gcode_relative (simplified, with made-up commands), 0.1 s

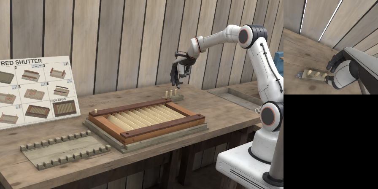R 802 -195 102, -1 1 -100, 94 -35 -1, 20, tips 21 45 177, 34 87 178, 9 87 178, -14 57 94, -30 56 84. Base. Camera -585 1319 725, 70 -63 -33, -64 -76 11

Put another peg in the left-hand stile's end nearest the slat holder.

G91 G1 X0.1 Y-1.2 Z-0.5 A0.0 B0.0 C0.0 S20.3
